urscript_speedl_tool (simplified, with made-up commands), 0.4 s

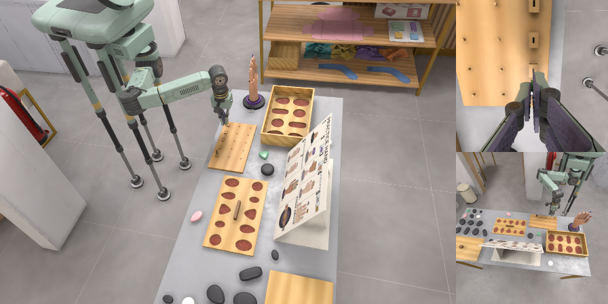R -115 1037 1092, 1 100 0, -97 1 26, 1. Base. Camera 1125, -7 75 65, 100 10 0

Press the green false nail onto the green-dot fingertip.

speedl(in_tool([-0.137, -0.049, -0.178, -0.03, 0.00, -0.02]), a=5)
rq_move(255)
set_base([0.000, 0.000, 0.000])
